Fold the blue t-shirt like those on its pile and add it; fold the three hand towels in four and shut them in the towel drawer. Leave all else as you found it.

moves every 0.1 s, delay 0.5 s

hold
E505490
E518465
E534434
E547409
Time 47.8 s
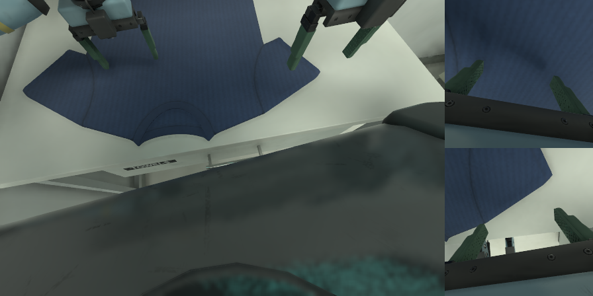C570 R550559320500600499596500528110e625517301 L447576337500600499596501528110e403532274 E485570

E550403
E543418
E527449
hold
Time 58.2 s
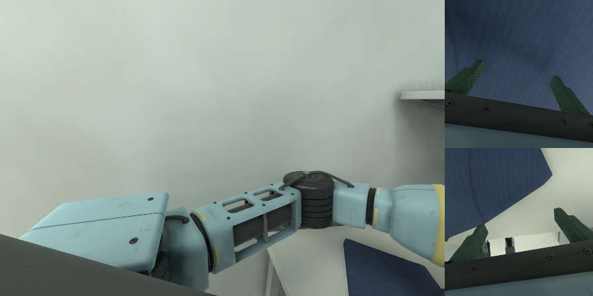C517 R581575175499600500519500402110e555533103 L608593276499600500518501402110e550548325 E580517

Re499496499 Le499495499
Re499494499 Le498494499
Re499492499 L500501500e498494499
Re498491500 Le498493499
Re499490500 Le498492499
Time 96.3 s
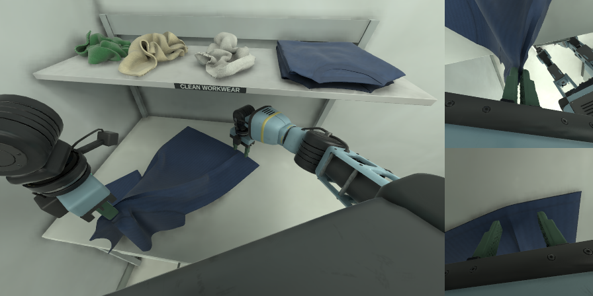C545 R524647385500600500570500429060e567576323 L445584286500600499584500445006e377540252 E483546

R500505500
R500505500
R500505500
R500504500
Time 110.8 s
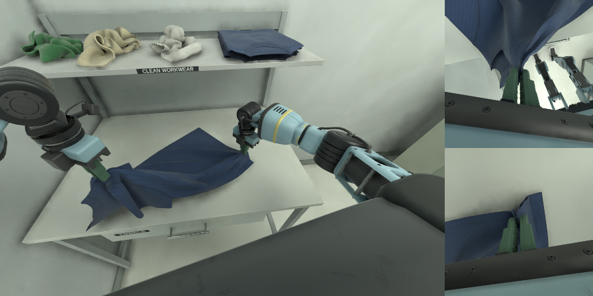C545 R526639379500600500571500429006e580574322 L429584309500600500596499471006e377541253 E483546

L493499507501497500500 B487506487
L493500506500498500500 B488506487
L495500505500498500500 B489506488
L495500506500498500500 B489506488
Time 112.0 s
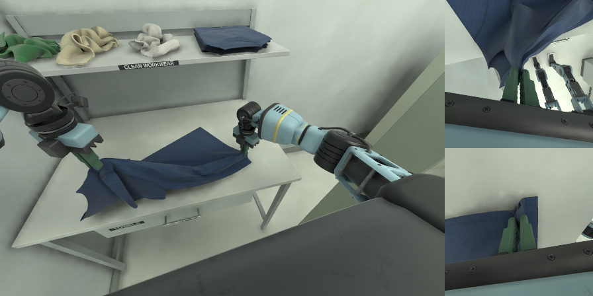C545 R526638379500600500571500429006e580574322 L420584316501600500598499482006e377540253 E483546

L498500502500499500500 B495502495
L498500502 B496502496
L498499501 B497502497
B498501498
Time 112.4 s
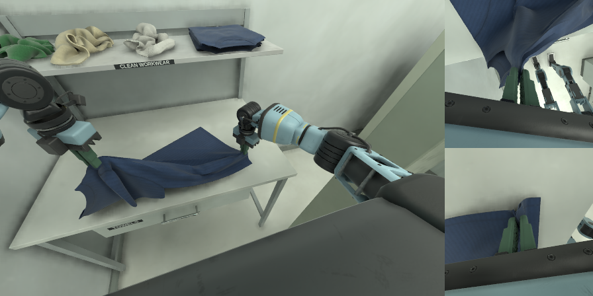C545 R526638379500600500571500429006e580574322 L419584318501600500599499484006e378540254 E483546

L499500501500499500500
hold
hold
hold
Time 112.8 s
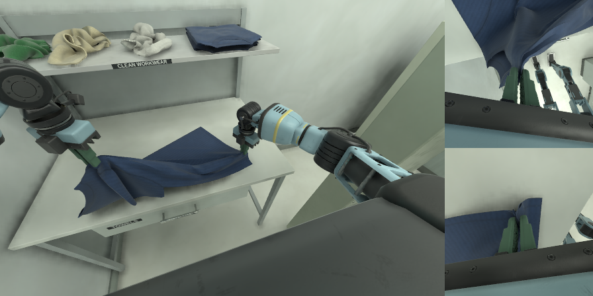C545 R526639379500600500571500429006e579574322 L418584318501600500599499485006e377540254 E483546

hold
hold
E510498
E532495
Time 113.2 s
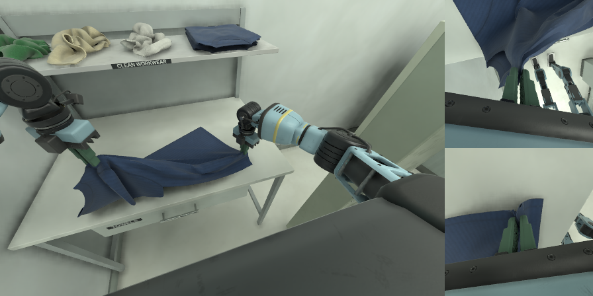C546 R526639378500600500571500429006e579574322 L418584318501600500599499486006e377540254 E483546

E557491
E567489
E554491
hold
hold
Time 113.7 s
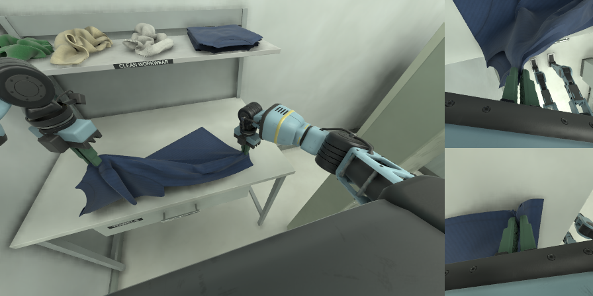C545 R533639377500600500567500426006e583575319 L421584322501600500598499482006e379541259 E485545

hold
hold
hold
hold
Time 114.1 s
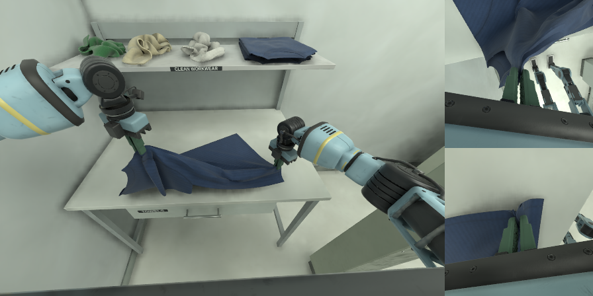C543 R567639366500600500548500412006e602575297 L446585339500600499591499459006e389541288 E499543

hold
R501497500501501500500 L499499502501501500500
R501494500 L498499503502502501500
R501491501502501500500 L497499504502503501500
R502490501503502501500 L496499505502504501500
R503488501503502501500 L495498506503504501500
R503486501504502501500 L495498507504504501508
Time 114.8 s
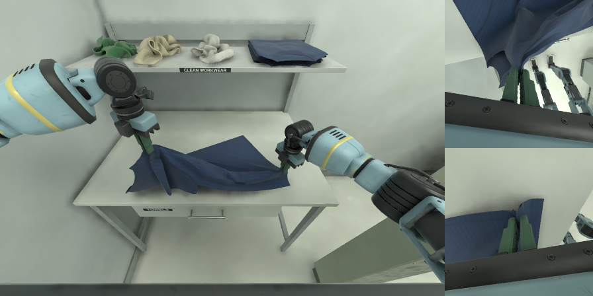C543 R569639365500600500546501411006e603575295 L447585340500600500590500457006e390541290 E500543

R503484501504503500500 L494497508505505502500
R504483501504503500500 L493497508505506502500
R503480502505503501500 L493496509505507502500
R504479502506504501500 L493496509505507502506
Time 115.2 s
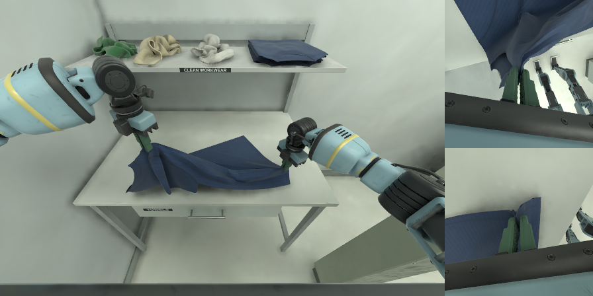C543 R570635365499600504544504410006e606574294 L445585342499600504588503452006e389541289 E500543

R504477502506504501500 L493495510506508502500
R505476501506504501500 L492494510507508502505
R504475501507504501500 L492492510507509502500
R504474502507504501497 L492492509507509503504
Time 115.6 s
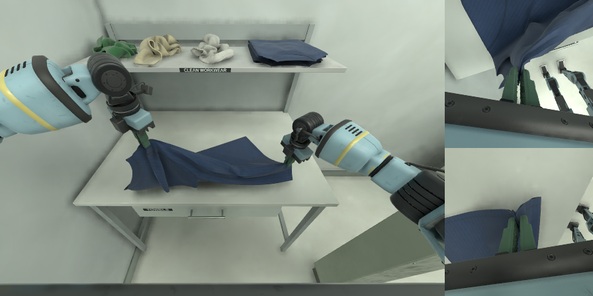C543 R571627366498599511540511409006e611572292 L442583346497599511583509445007e388540288 E500543

R505472502507505502500 L492491510508509503500
R505471502508505502500 L492490510508510503490
R504470502508505501500 L492489508508511503500
R503469502508505501500 L492489507508511503500
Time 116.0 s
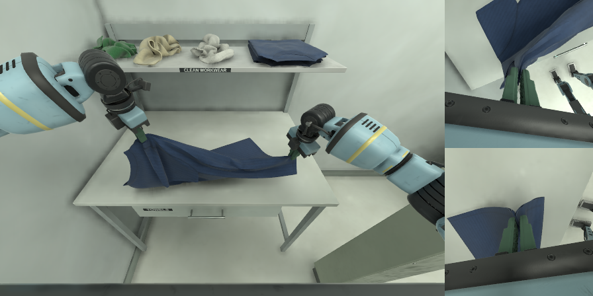C543 R573616367498598521534521408006e617568290 L439581350496598521575517436006e386540287 E500543

R503468502509505501500 L493488507508511503500
R503468502509505501500 L494487506509511503500
R503468502509506502500 L495486505509511503500
R502467502509505502500 L495486503508511504500
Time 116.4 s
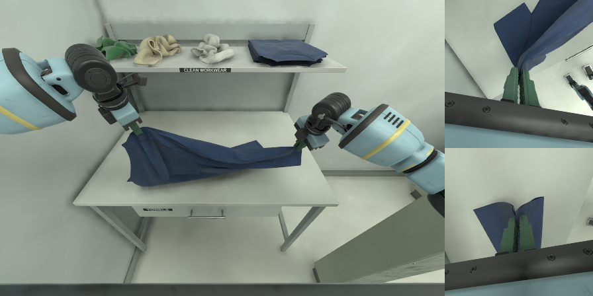C543 R575605368497595531527531409005e620566287 L436577354495595531565527429006e384539285 E500543

R501467501507504501500 L495486502507509504500
R500467500505503501500 L495485501505507503500e495493493
R500467498504502501500 L496483499504505504500
R500467496504502501500 L496482498504505504500
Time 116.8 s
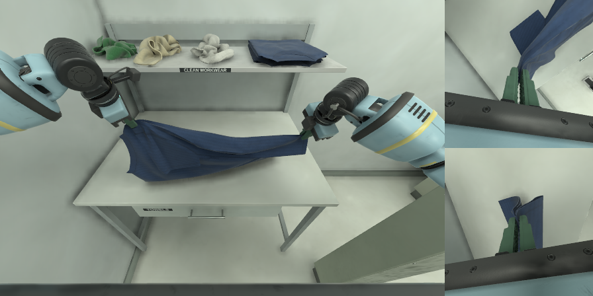C543 R576591369499590544519543412005e624562286 L433572357498590544551539423006e380539281 E500543

R501468493504502502500 L496482498504505504500
R500468492504501502500 L496481497503505504500
R501469492504501501500 L497479496503505504500
R501469491504502501500 L497478496504504504500
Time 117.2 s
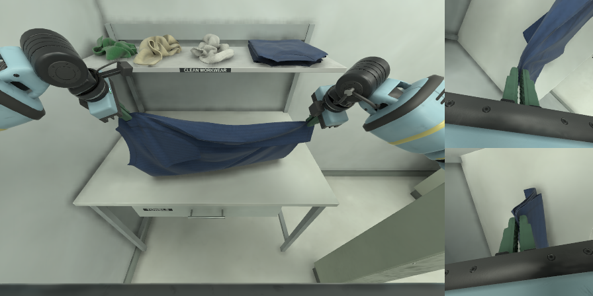C543 R577574369499585553513553416005e626556285 L431564358499585553538549422005e377536277 E500543

R501470490503502501500 L497478495504504504500
R501471489503501501500 L497477495503505503500
R501472488503502501500 L497478494503505503500
R501473488503502501500 L498478494503504504500
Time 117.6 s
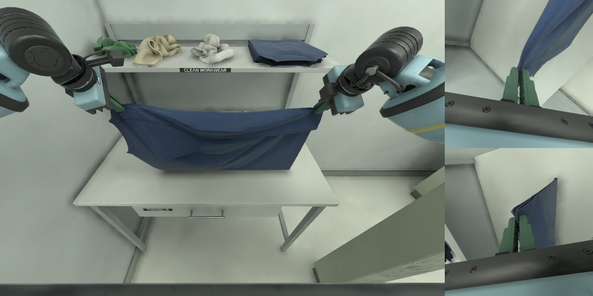C543 R577560366499581558510558419005e627551285 L429555356498582558528556422005e376534275 E500543

R500473488503501501500 L499477493503504504500
R501474488503501501500 L499478493503504503500e498490494
R501476488503501501500 L499478492503503503500
R501478488503501501500 L499479492503503503500
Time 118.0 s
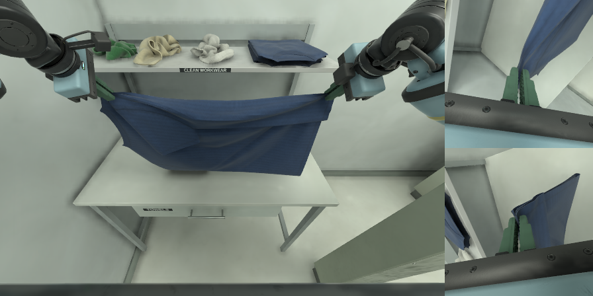C543 R578547361499579562507562422005e628546284 L428546354499579562520561423005e375531273 E500543

R501479488503502501500e504488495 L499480493503503502500
R501481489502502501500e505485493 L499482493502503502500
R501482490502501501500e504488494 L500482493502503503500
R501483491502500501500e502491496 L500482493502503503500
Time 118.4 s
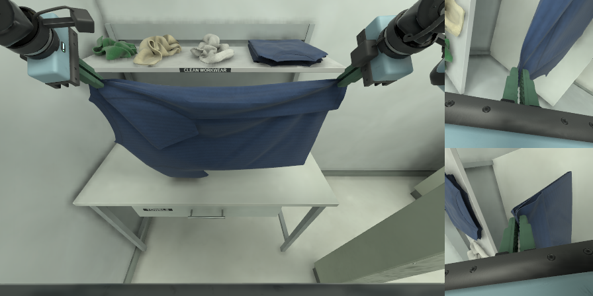C543 R578537356499576565505565424005e628543283 L427537352498576565513565425005e375528271 E500543

R501485492502500501500e503491495 L500485493502502502500
R501486492502501501500e504487492 L500486494502502501500
R501489493e503490494 L500489495501502501500
R500490494501501500500 L500489495501502502500
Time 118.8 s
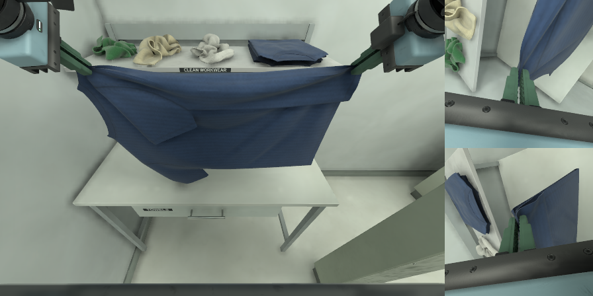C543 R578527350499573568502568427005e630536281 L427527348499573568507568427005e375524269 E500543

R500493496501501500500 L500493496
R500492497 L501493497501501501500
hold
R500499499 L500499499
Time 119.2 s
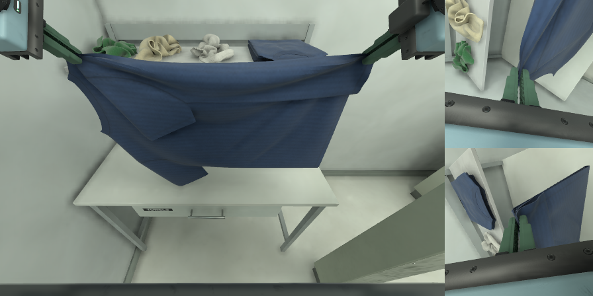C543 R579521347499572570501570428005e631532279 L427521346500571570503570429005e374522269 E500543

hold
hold
hold
hold
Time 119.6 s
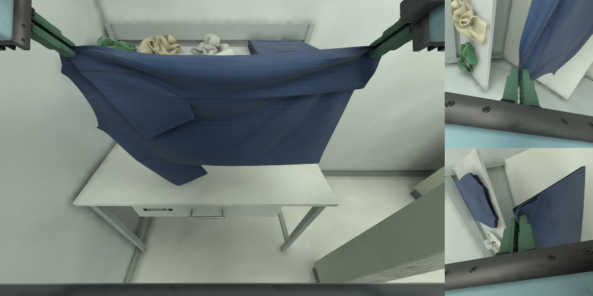C543 R579519346500571570501570429005e631531279 L427519344499571571501571429005e375522268 E500543

R501500500
hold
R501499500501500501500
hold
R500500499500500500500
hold
R500500500
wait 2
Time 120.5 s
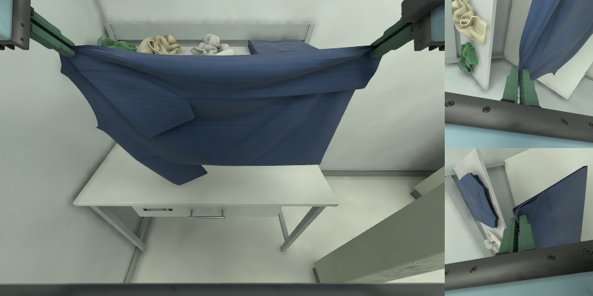C543 R579518346499571571500571429005e631531278 L427519344499571571501571429005e375521268 E500543

hold
hold
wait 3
R500501501 L500501501
R500503502 L499503503
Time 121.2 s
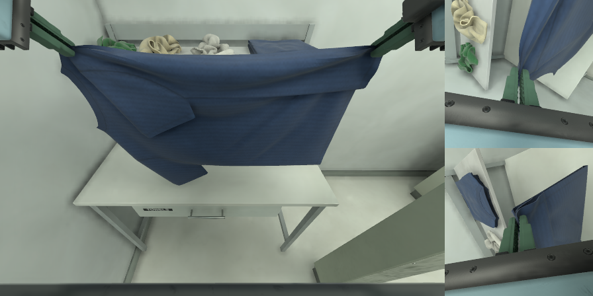C543 R579518345499571571501571429005e631531278 L427519344499571571501571429005e375522268 E500543

R501505503 L499504504
R501505504 L499505504
R501506504 L499506504
R501507504 L499507504
R501508505 L499507505
R501509506 L499508506
R501510507 L498509507
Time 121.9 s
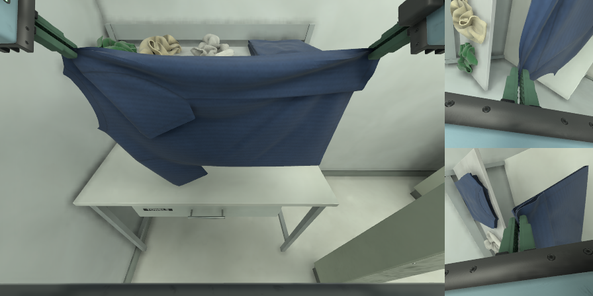C543 R579520346499571571501571429005e631531278 L427520345500571571501571429005e375522268 E500543

R501510508500500499500 L498510508
R501510508 L499510509501500500500
R501511509 L499511509
R501512510 L499512510
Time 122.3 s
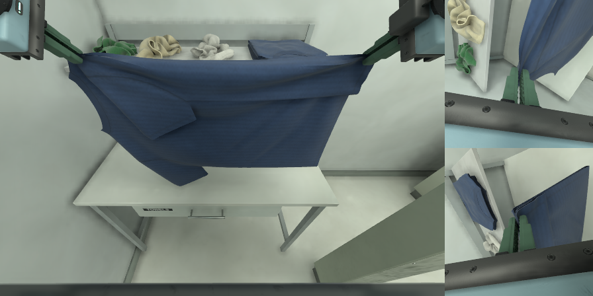C543 R580524349499571571501571429005e632534278 L427524348500571571501571429005e374524269 E500543

R501512511501500500500 L499512511
R501513512 L499513512
R501513512 L499512512501500500500
R501513513501500500500 L500513513
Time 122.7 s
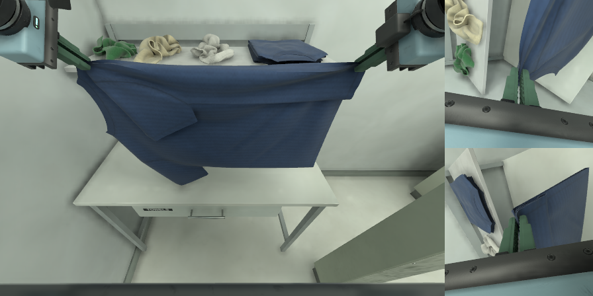C543 R580529353500571570501570429005e632536279 L426528351500570571501571430005e374526270 E500543

R500513513 L500514514501500501500
R500514514501501500500 L500515514501500501500
R500515515 L500514515
R501515515501500500500 L500514515501500500500e502503504
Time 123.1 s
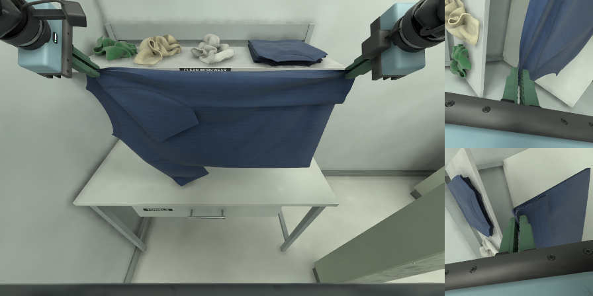C543 R580535358500571571501571429005e632539279 L426534357500570571501571430005e374529271 E500543

R500515516 L500515516e502504504
R500514516502500500500 L500515516501500500500e503505505
R500514516 L500514516
R501516517 L500516516501500500500
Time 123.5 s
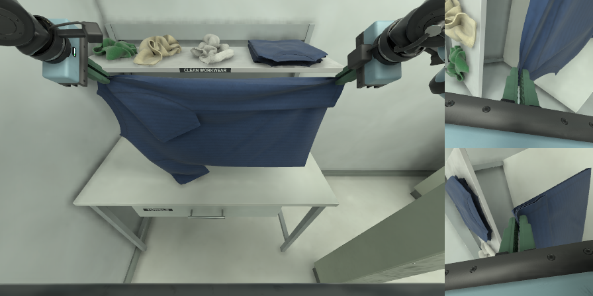C543 R580540363500570572501572430005e631541280 L426540362499570572500572430005e375531273 E500543

R500516517501500500500 L500516517
R500515517 L500515517502500501500
R501515517 L500515517
R500515516501500500500 L500516517
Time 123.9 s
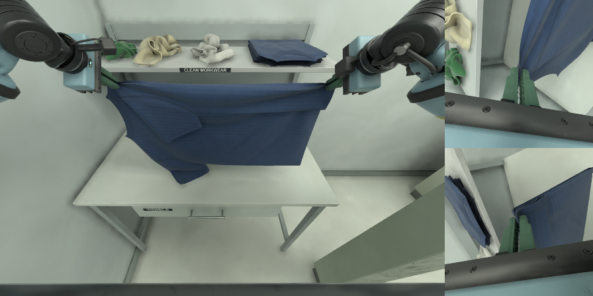C543 R580548371500569573501573431005e629545282 L426547370500569573501573431005e377533276 E500543

R500515516 L500515517501500500500
R501515517501500500500 L500515516
R500515517 L499515516
R500515516 L499515516
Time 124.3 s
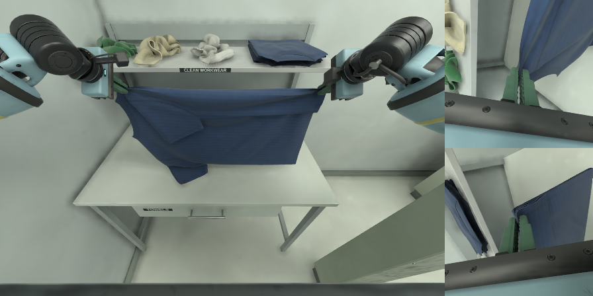C543 R580555379500568573501573432005e627548285 L426555378499567574500574433005e379537279 E500543

R501514515 L500515516
R500514515 L500514515
R500514515 L500514515
R501514515 L499513515
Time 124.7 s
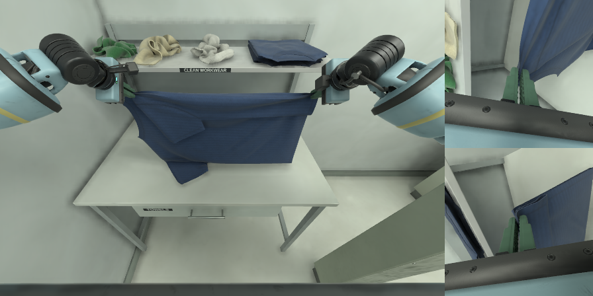C543 R579561386499568574501574432005e625550287 L426561384500567574500574433005e381539282 E500543

R501513514 L500514514
R500513514 L500513514e508502507
R500512513 L500512514
R501512513 L499511513
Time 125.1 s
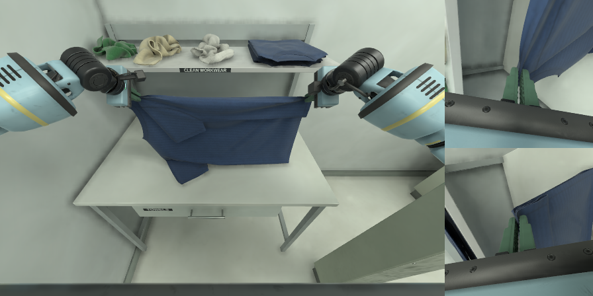C543 R579568393499568574501574432005e620554290 L426568392500567574500574433005e386542287 E500543

R501511513 L500511512
R501511512 L500511511
R500509511 L500510511
R500509510 L499509511
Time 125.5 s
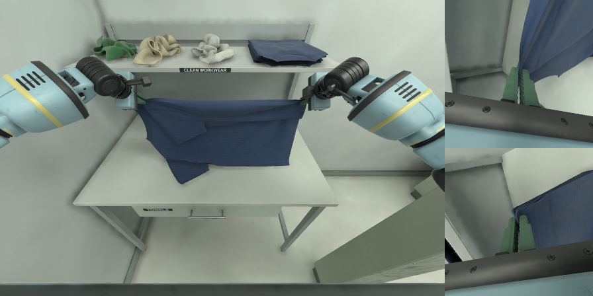C543 R579574399499568574501574432005e617555293 L426574398500567574500574433005e390544290 E500543

R500509509 L500508510
R501508509 L500508508
R501506508 L500507508
R500506507 L499507507
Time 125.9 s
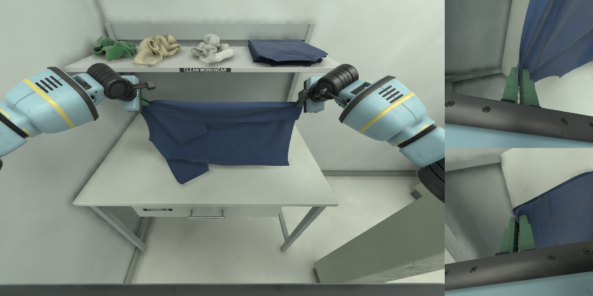C543 R579579404499568574501574432005e614557295 L426578403500567574500574433005e393546292 E500543

R501506507 L499506507
R500505506 L500505506
R500504505 L500504505
R501504504 L500503504
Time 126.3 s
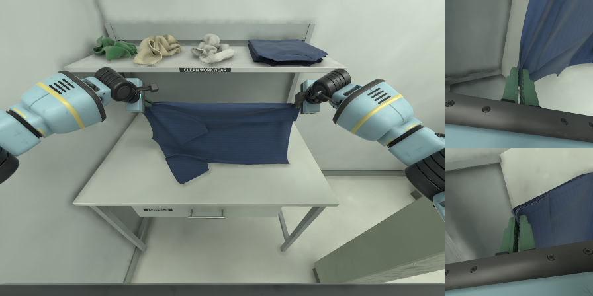C543 R579583409499567574501574433005e609558297 L426582408500567574500574433005e398548295 E500543

R500503503 L500503503
hold
hold
L499499500
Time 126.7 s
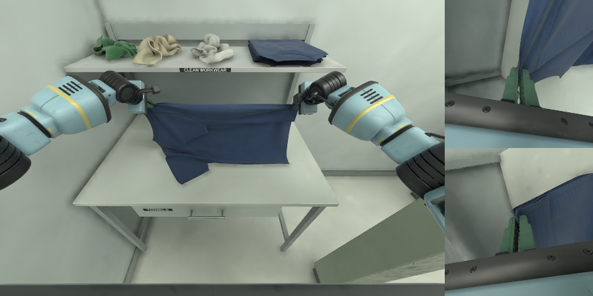C543 R579585412499567574501574433005e606558299 L426585410500567574500574433005e400549297 E500543

hold
hold
hold
hold
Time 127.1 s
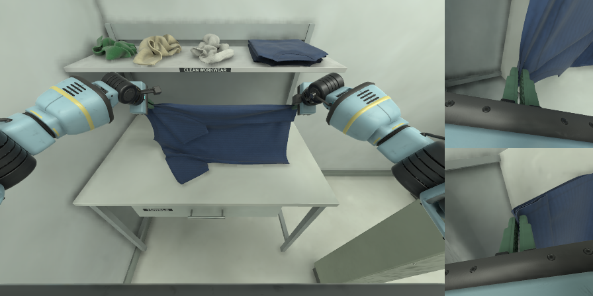C543 R579586413499567574501574433005e606558299 L426586411500567574500574433005e401549297 E500543

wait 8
R501501499 L500501499500499500500
R501502498 L500502497
R500503496 L499504496
R500504495 L499504496
R500505495 L500505495
R500505495 L500505494499500500500
